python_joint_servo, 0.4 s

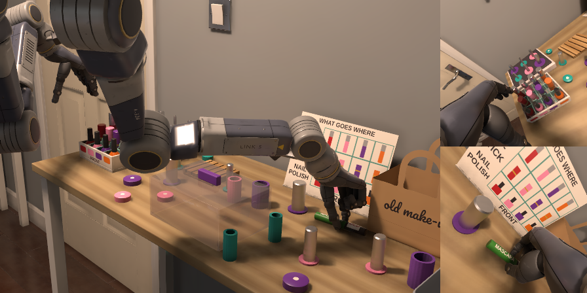R joints -26 36 70 73 -15 -53 -50, 573 -338 18, 1 -21 -98, 100 2 0, 5, tips 15 33 125, 15 63 126, 6 43 74, -10 41 66, -21 39 60. L joints 28 17 18 119 22 -107 -35, 382 378 192, 0 0 -100, -100 0 0, 96, tips 15 12 123, 21 -106 124, 4 -106 125, -13 -107 122, -28 -104 102. Torso joints 647. Base. Camera -339 -859 539, 68 66 -33, 70 -71 2
right.servo_j([-0.449, 0.635, 1.223, 1.270, -0.262, -0.918, -0.874])
right.gripper.move(0.005)
right.move_thumb(0.015, 0.033, 0.125)
right.move_index(0.015, 0.063, 0.126)
right.move_middle(0.006, 0.043, 0.074)
right.move_ring(-0.010, 0.041, 0.066)
right.move_little(-0.021, 0.039, 0.060)
left.servo_j([0.494, 0.292, 0.317, 2.079, 0.383, -1.868, -0.614])
left.gripper.move(0.096)
left.move_thumb(0.015, 0.012, 0.123)
left.move_index(0.021, -0.106, 0.124)
left.move_middle(0.004, -0.106, 0.125)
left.move_ring(-0.013, -0.107, 0.122)
left.move_little(-0.028, -0.104, 0.102)
torso.move(0.647)
base.move(0.000, 0.000, 0.000)

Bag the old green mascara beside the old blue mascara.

right.servo_j([-0.456, 0.667, 1.196, 1.361, -0.292, -1.022, -0.860])
right.gripper.move(0.000)
right.move_thumb(0.016, 0.044, 0.121)
right.move_index(0.017, 0.052, 0.121)
right.move_middle(0.006, 0.044, 0.070)
right.move_ring(-0.010, 0.041, 0.061)
right.move_little(-0.020, 0.039, 0.056)
